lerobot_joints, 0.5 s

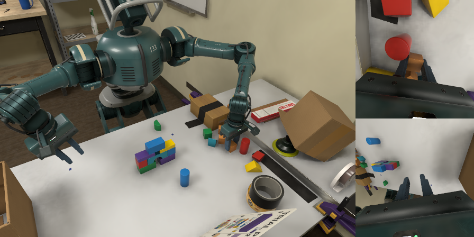R joints 97 65 -73 85 110 -109 17, 449 -361 239, -5 31 -95, 16 -93 -32, 28. L joints 94 40 -107 90 92 -76 51, 503 211 23, 0 1 -100, 4 -100 -1, 33. Torso joints 259. Base. Camera 999 -353 744, -67 41 -63, 52 85 0
{"right_j1.pos": 96.6, "right_j2.pos": 65.4, "right_j3.pos": -72.9, "right_j4.pos": 85.1, "right_j5.pos": 110.0, "right_j6.pos": -108.8, "right_j7.pos": 17.3, "right_grip.pos": 25, "left_j1.pos": 93.6, "left_j2.pos": 40.4, "left_j3.pos": -106.6, "left_j4.pos": 90.2, "left_j5.pos": 92.5, "left_j6.pos": -76.4, "left_j7.pos": 51.4, "left_grip.pos": 30, "t1.pos": 259.4, "forward.pos": 0.0, "left.pos": 0.0, "turn_left.pos": 0.0}

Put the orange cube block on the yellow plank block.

{"right_j1.pos": 96.5, "right_j2.pos": 65.5, "right_j3.pos": -72.9, "right_j4.pos": 85.2, "right_j5.pos": 110.0, "right_j6.pos": -108.7, "right_j7.pos": 17.2, "right_grip.pos": 25, "left_j1.pos": 100.6, "left_j2.pos": 41.0, "left_j3.pos": -104.3, "left_j4.pos": 91.7, "left_j5.pos": 98.1, "left_j6.pos": -83.1, "left_j7.pos": 49.6, "left_grip.pos": 21, "t1.pos": 260.4, "forward.pos": -0.1, "left.pos": 0.0, "turn_left.pos": 0.0}
